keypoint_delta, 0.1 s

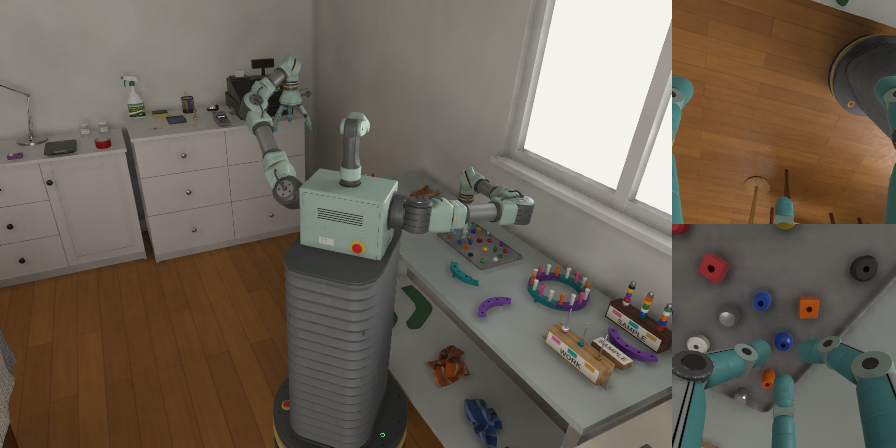R 519 992 1713, 1 100 0, -86 0 -50, 26, tips 0 -21 146, 19 10 146, -18 10 146. L -174 645 1998, 0 100 0, 94 0 -34, 142, tips 0 82 147, 71 -41 147, -71 -41 147. Base. Camera 1044, 1 49 87, 100 -2 0

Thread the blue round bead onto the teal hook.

R500505501497501498505501502t500500500i500500500m500500500 L500500500 B500500500
